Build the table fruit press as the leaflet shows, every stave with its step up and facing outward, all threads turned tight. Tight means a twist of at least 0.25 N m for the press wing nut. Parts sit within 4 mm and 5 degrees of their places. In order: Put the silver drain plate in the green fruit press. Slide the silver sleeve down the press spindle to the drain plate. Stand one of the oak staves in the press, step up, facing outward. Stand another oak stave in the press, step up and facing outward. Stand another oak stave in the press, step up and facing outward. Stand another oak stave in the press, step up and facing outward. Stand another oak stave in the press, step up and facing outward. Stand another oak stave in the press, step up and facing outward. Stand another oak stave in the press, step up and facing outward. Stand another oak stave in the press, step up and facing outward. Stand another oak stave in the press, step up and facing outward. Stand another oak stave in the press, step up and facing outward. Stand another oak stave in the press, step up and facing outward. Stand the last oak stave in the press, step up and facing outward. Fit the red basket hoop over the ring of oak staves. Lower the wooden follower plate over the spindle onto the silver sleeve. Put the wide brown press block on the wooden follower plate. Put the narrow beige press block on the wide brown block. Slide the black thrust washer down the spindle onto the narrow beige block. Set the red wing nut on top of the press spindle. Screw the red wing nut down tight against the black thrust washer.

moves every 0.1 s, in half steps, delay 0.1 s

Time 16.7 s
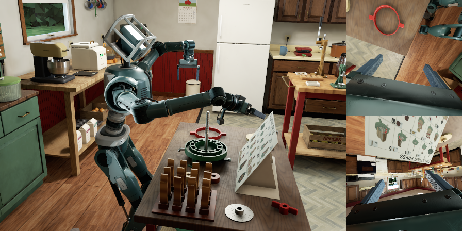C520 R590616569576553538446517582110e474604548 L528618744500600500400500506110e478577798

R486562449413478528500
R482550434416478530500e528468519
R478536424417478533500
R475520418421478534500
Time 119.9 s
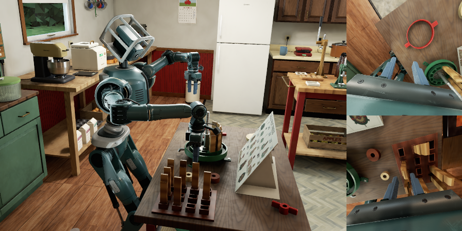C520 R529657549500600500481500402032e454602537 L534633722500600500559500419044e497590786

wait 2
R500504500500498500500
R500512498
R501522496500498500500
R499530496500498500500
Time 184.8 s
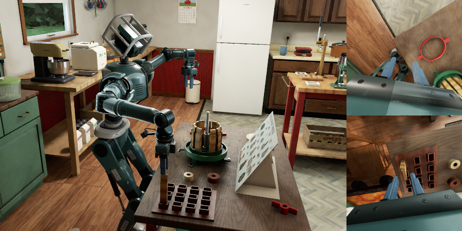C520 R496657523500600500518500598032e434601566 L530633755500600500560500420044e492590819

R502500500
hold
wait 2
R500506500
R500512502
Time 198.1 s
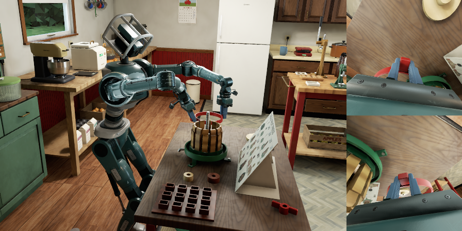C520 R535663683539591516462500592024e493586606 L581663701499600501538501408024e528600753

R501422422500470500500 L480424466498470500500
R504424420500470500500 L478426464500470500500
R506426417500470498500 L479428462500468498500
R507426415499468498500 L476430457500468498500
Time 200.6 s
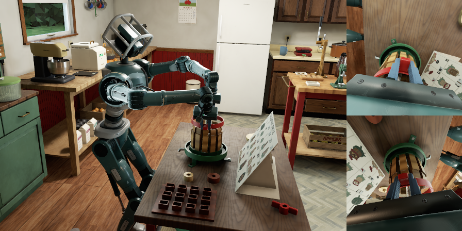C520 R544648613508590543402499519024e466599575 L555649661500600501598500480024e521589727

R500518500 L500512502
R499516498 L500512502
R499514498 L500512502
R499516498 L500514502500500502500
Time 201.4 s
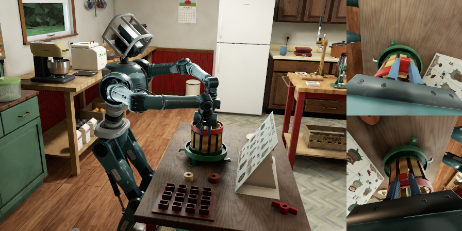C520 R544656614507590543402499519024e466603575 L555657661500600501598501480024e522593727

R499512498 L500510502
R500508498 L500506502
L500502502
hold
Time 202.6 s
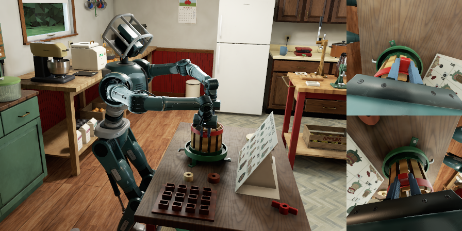C520 R544658614507590543402499519024e466604575 L555659661500600501598500480024e522594727

hold
R500500500500500500516 L500504500500500500516
hold
L500502500
hold
L498496500
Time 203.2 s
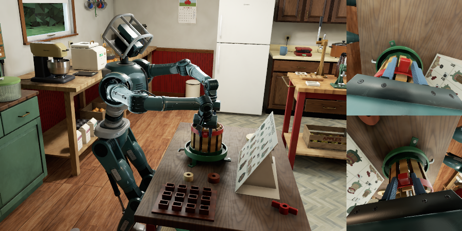C520 R544658614508590543402499519040e466604575 L555659661500600501598500480040e522594727

R499496496 L498488500
R497488489498500500500 L500478500
R494468482 L501460502
R489452479498500500500 L501448511502500500526
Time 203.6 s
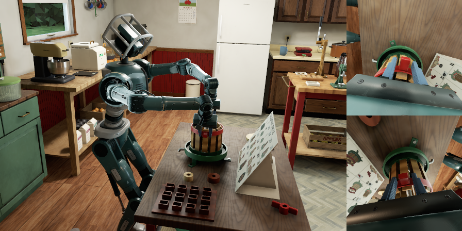C520 R544657613508590543402499519040e466603575 L555657661500600501598500480040e522593727

R474446481494500500500 L505454536504504499500
R453450490487500503500 L511474565509506498500
R427458502478500505500 L516500593511508499500
R409466510472500505500 L517520612513510497500
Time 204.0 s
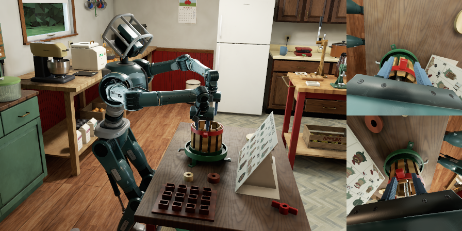C520 R538646609507592538402500519040e460599572 L556648669501600505598500478058e522587733

R402470514469500507500 L517526620514512495500
R399472516469500507500e453480490 L518526618514512495500
R403472515469500507500 L518526618513512497500e501492579
R412474513473500508500 L520526618516512496500e495492577
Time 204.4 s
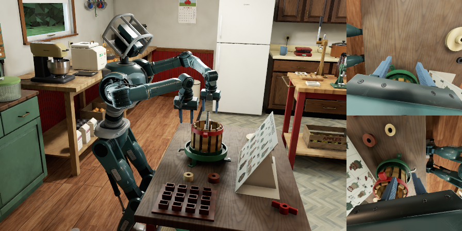C520 R518639611504599516402501519040e448595569 L560653694505599514595500470066e525585753

R434480510480500505500 L520526618516512496500e491496576
R457488508486500505500 L520528618514510495500e489500576
R481494503 L520526618514510495500e485502575
L520526618514512493500e482504572
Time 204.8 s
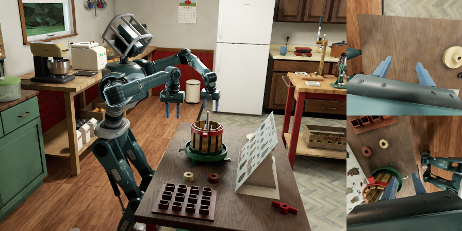C520 R503634613501600499402501519040e443593568 L564659720509597524592500462066e523584770

L520526618514512493500e478506571
L518524618514512493500e477520575
L520526618512512493500e474532578
L520528618512510493500e470542579
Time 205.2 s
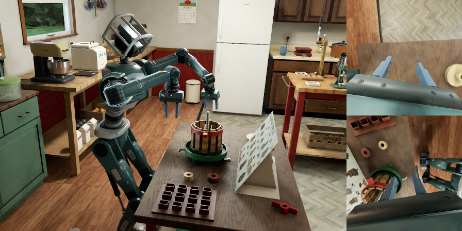C520 R502634613500600499402500519040e443593568 L568664746517593532588500453066e519587786

L520526618512510493500e465540574
L520524618514512493500e460540570
L520524616514512493500e457538563
L520526618513510491500e454536559
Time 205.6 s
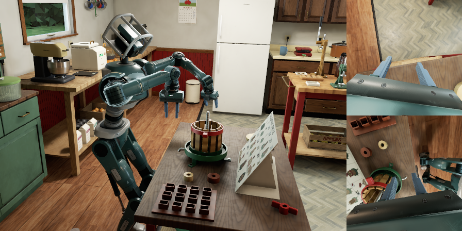C520 R502634613500600499402500519040e443593568 L573670772525589538584500446066e511595803

L520526618511510490500e454532552
L520524616513512491500
L520524616513512491500
L518524616511512490500e458532537
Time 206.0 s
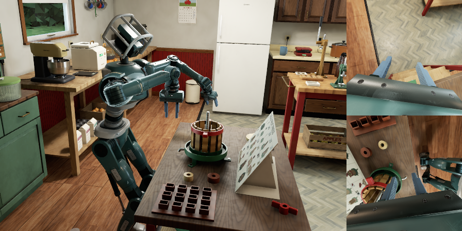C520 R502634613500600499402500519040e443593568 L577676798534583544579500439066e502602814

L519524614511510490500
L517522603511510490500
L513516573508508494500
L507510545503504497500
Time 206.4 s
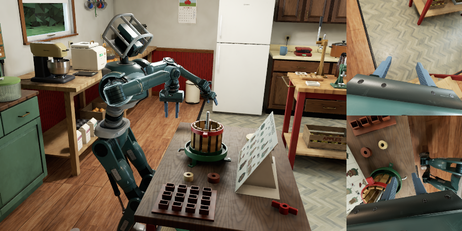C520 R502634613500600499402500519040e443593568 L581681822543577547574500432066e494608820

L505502520
L500500506500500498500
hold
hold
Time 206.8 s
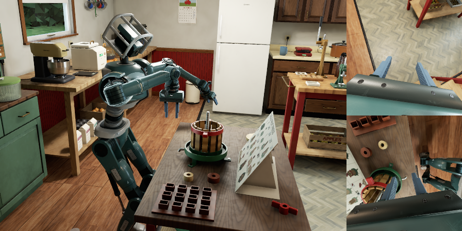C520 R502634613500600499402500519040e443593568 L582682828545576547572500431066e492609821

B500500499
B501500492
B502499481
B503498468
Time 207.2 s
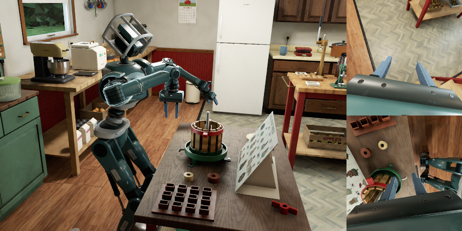C520 R502634613500600499402500520040e442593568 L583682827546576547572500430066e493609821

B503497455
B504496445
B505496437
B506496431
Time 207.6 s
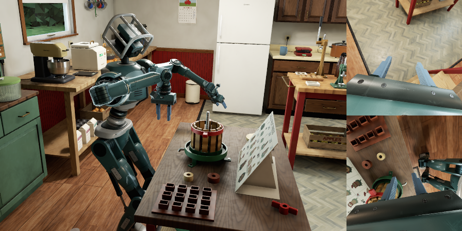C520 R491634602500600499405500532040e426593566 L599682804551576541562500422066e509609810

B506496426
B506495425
B506495425
B506496428
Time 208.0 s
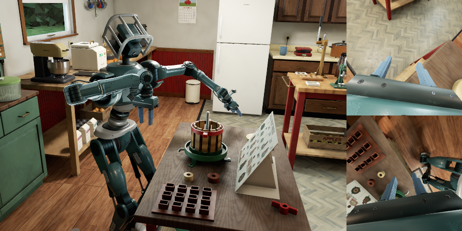C520 R470634589500600499415500552040e399593567 L620682762559576528544500410066e533609787

B506496433
B505497442
L500500500 B504497451
B503498462
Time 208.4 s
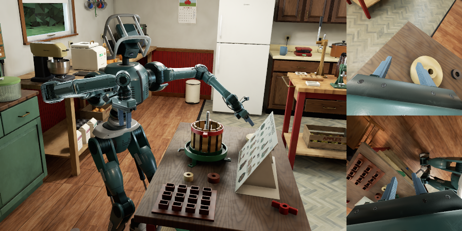C520 R448634580500600499427500569040e374593574 L630682719564576516524500403066e550609761

B502498474
B501499487
hold
hold
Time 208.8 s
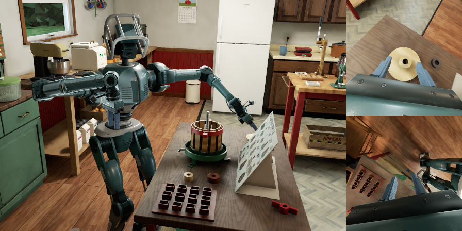C520 R438634578500600499433500575040e364593578 L632682701565576510516500401066e556609750

hold
hold
R502502500500498500540
R515508500498492501540 L500508498
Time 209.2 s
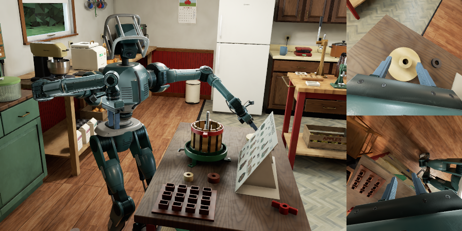C520 R438634578500600499433500574040e364593578 L632682701565576510516500401066e556609750

R531518500495482505540 L503518497
R558532500489466510532 L508530494
R581542498483452510500 L514538493
R594550497481446510500 L519540499
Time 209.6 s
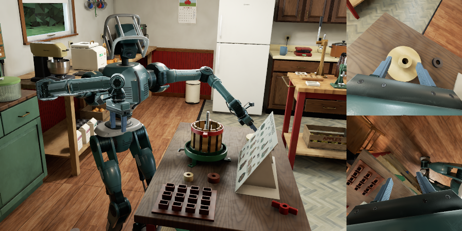C520 R445638578496600495423500564068e372591575 L632686700565576510516500401066e557610748

R599554498479442509500 L520536501
R601554499477442509500e612494491 L514524501
R606552498476440506500e608500498 L508514502500500500460
R606552498477440502500e598508504 L504506501500500500460
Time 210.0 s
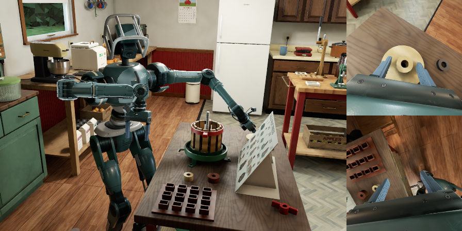C520 R466649578494597478404500526082e396589571 L636693700565576510516500401066e558612742

R606552498478442499500e587516507 L502500500500500500460
R608552498476442496500e580518512 L500498500500500500460
R610552499477440494500 L500500500500500500460
R612550499477440492500 L500500500500500500490
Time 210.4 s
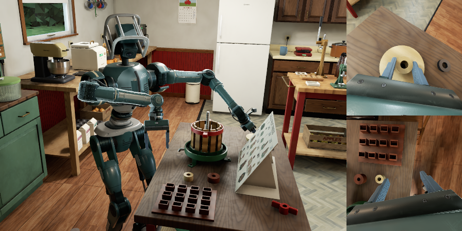C520 R490661578507592462402500482082e417592572 L637694700565576510516500401041e558613742

R611550501478440490500 L500500500500500500490
R611550503481440487500 L500500500500500500490
R611550503481440485500
R613550504482440483500
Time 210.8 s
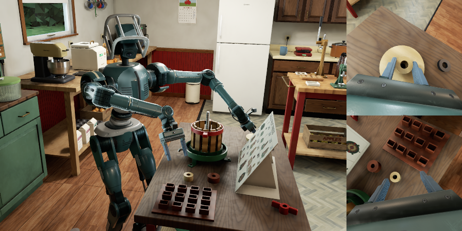C520 R514673579532585457419501441082e430599576 L637694700565576510516500401041e558613742

R612550507484440482500 L500498500
R605548508488442481500 L498488500
R595544507490446481500 L495474495
R571530505491460485500 L480454483500504498500
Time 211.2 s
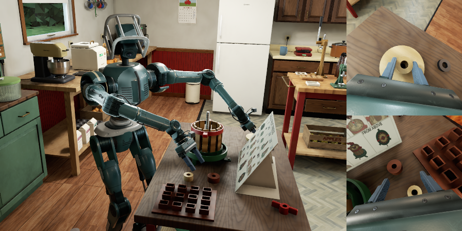C520 R538684581559575469453501412082e439610580 L636693700564576510516500401041e558612742

R545518501494474490500 L460438469500506500500
R523506498498488493500 L442428459500506500500
L430426449500508500500
L428426443500508500500
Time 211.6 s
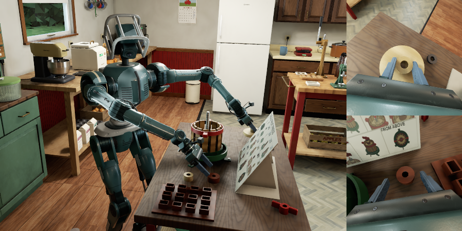C520 R549689582570568480473500404082e444616584 L629681694565576508512500401041e556608748

L425426444500508500500e497476503
L426426442500510500500
L424426442500510500500
L424428442500508500500
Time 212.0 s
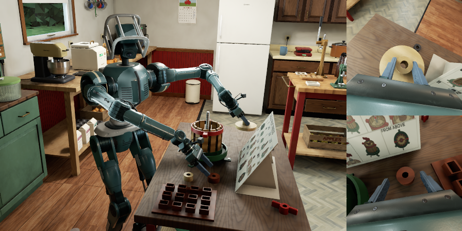C520 R550689582570568480473500404082e444616584 L613665682566575503506500400041e556604750

R500500500 L426426442500508500500
L425426444502508500500
L424426442500510500500
L424426442500510500500e505458454
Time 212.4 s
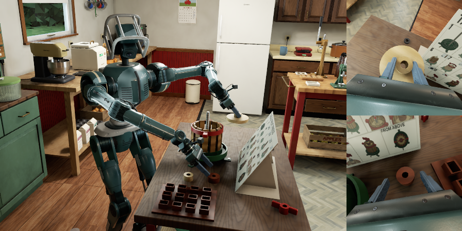C520 R550689582570568480473500404082e444616584 L596649670566575500499500400041e557599745

L424426442500508500500
L424426442500508500500
L426430442500510502500
L422440441500510502500
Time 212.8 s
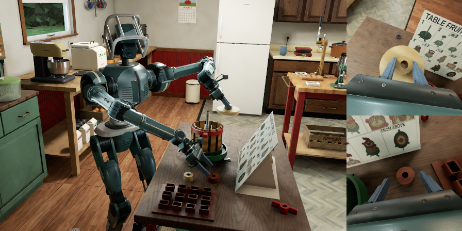C520 R550689582570568480473500404082e444616584 L580633658566575495493500400041e558590734

L418452440500510500500
L415470437500510500500e487460422
L421486439500510500500
L440496452500508500500
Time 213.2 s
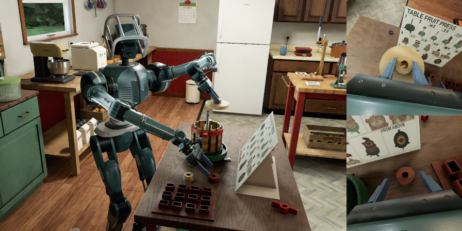C520 R550689582570568480473500404082e444616584 L562622645565576490485500401041e556581719

L460500469
L481500487500502500500
hold
hold
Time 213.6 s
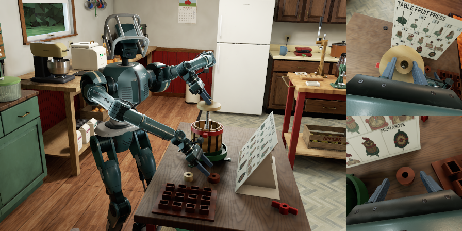C520 R550689582570568480473500404082e444616584 L552622637565575488481500402041e554579709

hold
hold
L499504498
L499510498
L497516495
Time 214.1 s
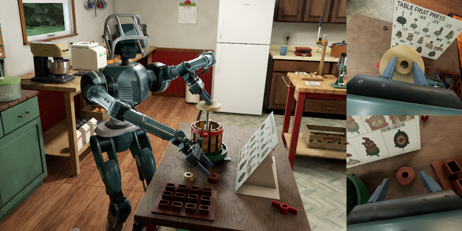C520 R549689582570568480473500404082e444616584 L552622637565575488481500402041e554579709

L498522493
L497528495
L499530498
L500528500
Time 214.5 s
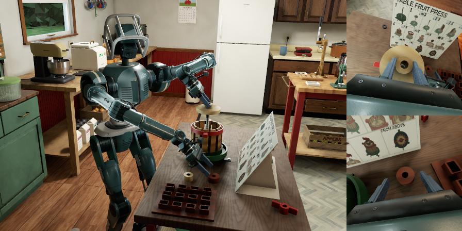C520 R549689582570568480473500404082e444616584 L552627636565575488481500402041e554581707

L500530500
L500536500
L500542500
L500546500
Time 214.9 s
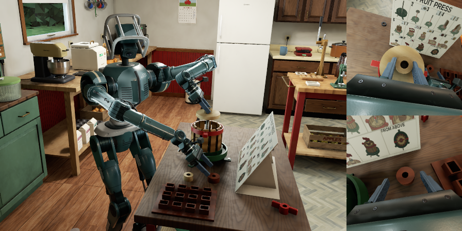C520 R549689582570568480473500404082e444616584 L552634636565575488481500402041e555584706

L500546500
L500542500
L500536500
L500534500
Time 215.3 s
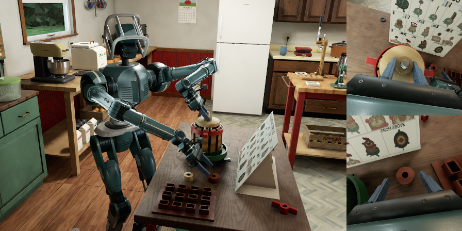C520 R549689582570568480473500404082e444616584 L552644636565575488481500402041e556588705

L500532500
L500534500
L500534500e501510494
L500532500e500506494
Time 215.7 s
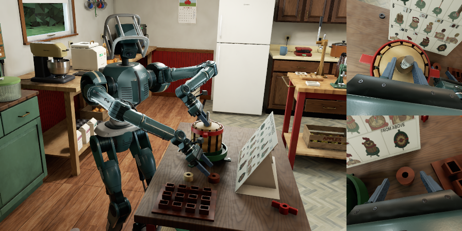C520 R549689582570568480473500404082e444616584 L552651636565575488481500402041e557592703

L500526500e501508496
L500518500
L500510500
hold
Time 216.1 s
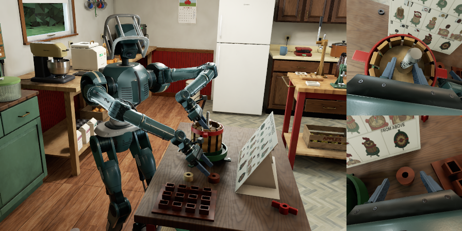C520 R550689582570568480473500404082e444616584 L552657636564575488481500402041e557594702

hold
L500500500
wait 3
L500500500500500500517
hold
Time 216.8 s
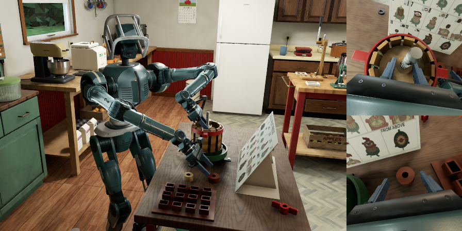C520 R549689582570568480473500404082e444616584 L552658636565575488481500402041e557594702

hold
hold
hold
R502506499 L496498501
R507512498 L491492502
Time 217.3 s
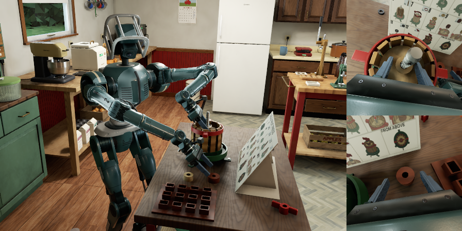C520 R549689582570568480473500404082e444616584 L552658636565575488481500402058e557594702

R513520497 L481478503
R520528495500498500500 L469464507500500502500
R520532493 L463454515500500506500
R518528492 L464450528501500511500
